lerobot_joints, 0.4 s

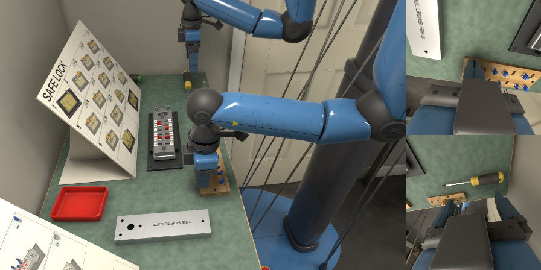R joints 24 -12 119 0 -107 -24, 329 -326 114, 0 0 -100, 0 -100 0, 94. L joints -15 -12 105 0 -93 16, 351 141 35, 0 0 -100, 1 -100 0, 5. Torso joints 828. Base. Camera 419 570 575, -11 -74 -67, -99 13 2
{"right_j1.pos": 23.9, "right_j2.pos": -12.4, "right_j3.pos": 119.4, "right_j4.pos": 0.0, "right_j5.pos": -107.0, "right_j6.pos": -23.9, "right_grip.pos": 100, "left_j1.pos": -15.4, "left_j2.pos": -11.9, "left_j3.pos": 104.6, "left_j4.pos": -0.2, "left_j5.pos": -92.7, "left_j6.pos": 15.8, "left_grip.pos": 6, "t1.pos": 828.1, "forward.pos": 0.0, "left.pos": 0.0, "turn_left.pos": 0.0}

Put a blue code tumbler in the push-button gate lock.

{"right_j1.pos": 23.9, "right_j2.pos": -12.4, "right_j3.pos": 119.4, "right_j4.pos": 0.0, "right_j5.pos": -107.0, "right_j6.pos": -23.9, "right_grip.pos": 100, "left_j1.pos": -16.0, "left_j2.pos": -11.4, "left_j3.pos": 110.2, "left_j4.pos": -0.2, "left_j5.pos": -98.7, "left_j6.pos": 16.2, "left_grip.pos": 0, "t1.pos": 828.1, "forward.pos": 0.1, "left.pos": -0.1, "turn_left.pos": 0.0}
